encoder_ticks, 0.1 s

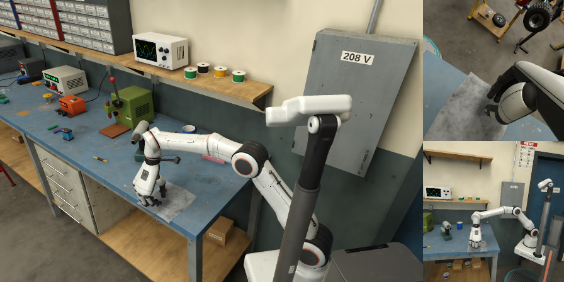R joints -50 39 65 -12 89 -114, 456 507 950, 28 -29 -92, -63 66 -40, 15, tips 21 48 176, 29 85 178, 6 85 178, -18 86 172, -39 89 155. Torso joints 463. Camera -478 450 1824, 84 -15 -53, -17 -99 2
1480,2489,2789,1907,3064,755,15,21,48,176,29,85,178,6,85,178,-18,86,172,-39,89,155,463

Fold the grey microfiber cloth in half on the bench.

1413,2510,2763,1815,3069,837,15,22,49,176,29,85,178,6,85,178,-18,86,172,-39,89,155,463
